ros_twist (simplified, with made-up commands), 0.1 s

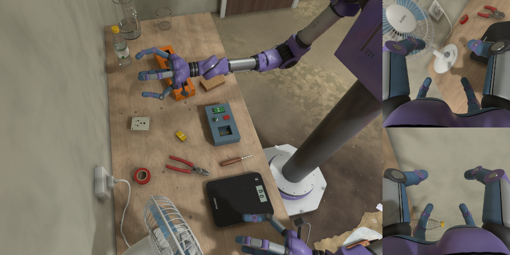R 798 -395 212, 98 -20 5, -16 -65 74, 121, tips 0 -71 179, 70 0 178, 0 70 179, -70 0 179. L 709 278 131, 77 -57 -27, -60 -80 -1, 137, tips 0 79 179, 78 0 179, 0 -78 179, -78 0 179. Camera 884 283 947, -20 -46 -86, -92 39 0

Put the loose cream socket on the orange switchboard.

right_twist: {linear: {x: 0.120, y: 0.100, z: -0.102}, angular: {x: 0.47, y: 0.74, z: -0.34}}
right_gripper: {position: 0.121}
right_thumb: {thumb_x: 0.000, thumb_y: 0.000, thumb_z: 0.000}
right_index: {index_x: 0.000, index_y: 0.000, index_z: 0.000}
right_middle: {middle_x: 0.000, middle_y: 0.000, middle_z: 0.000}
right_ring: {ring_x: 0.000, ring_y: 0.000, ring_z: 0.000}
left_twist: {linear: {x: 0.000, y: 0.000, z: 0.000}, angular: {x: 0.00, y: 0.00, z: 0.00}}
left_gripper: {position: 0.137}
left_thumb: {thumb_x: 0.000, thumb_y: 0.000, thumb_z: 0.000}
left_index: {index_x: 0.000, index_y: 0.000, index_z: 0.000}
left_middle: {middle_x: 0.000, middle_y: 0.000, middle_z: 0.000}
left_ring: {ring_x: 0.000, ring_y: 0.000, ring_z: 0.000}
